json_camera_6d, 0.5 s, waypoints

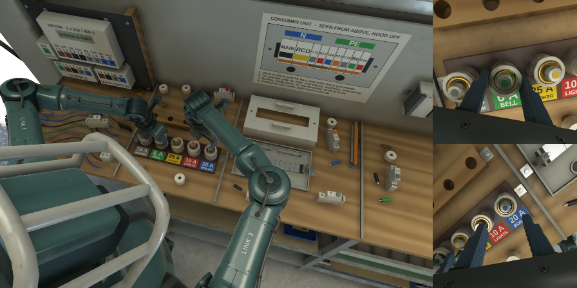R -30 -17 947, 10 42 90, 76 56 -34, 49. L -208 -26 1038, 13 36 92, 80 51 -32, 43. Base. Camera 943, -1 -51 -86
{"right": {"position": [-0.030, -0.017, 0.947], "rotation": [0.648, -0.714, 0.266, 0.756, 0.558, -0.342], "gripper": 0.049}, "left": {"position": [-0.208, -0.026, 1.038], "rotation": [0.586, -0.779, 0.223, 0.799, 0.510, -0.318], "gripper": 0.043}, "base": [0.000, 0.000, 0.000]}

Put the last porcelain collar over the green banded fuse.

{"right": {"position": [-0.030, -0.017, 0.947], "rotation": [0.648, -0.713, 0.268, 0.756, 0.558, -0.343], "gripper": 0.049}, "left": {"position": [-0.208, -0.021, 1.046], "rotation": [0.586, -0.780, 0.222, 0.799, 0.510, -0.318], "gripper": 0.034}, "base": [0.000, 0.000, 0.000]}
